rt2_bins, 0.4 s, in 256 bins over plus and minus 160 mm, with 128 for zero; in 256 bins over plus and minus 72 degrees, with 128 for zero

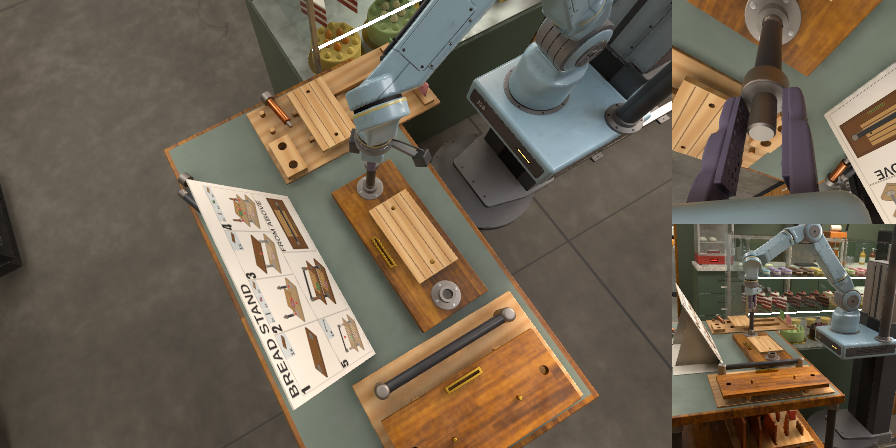R 593 39 175, 0 -1 -100, 64 77 0, 24. Base. Camera 799 329 853, -11 -30 -95, -87 49 -5

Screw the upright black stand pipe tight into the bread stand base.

0 120 130 128 128 128 214 169 128 128 128
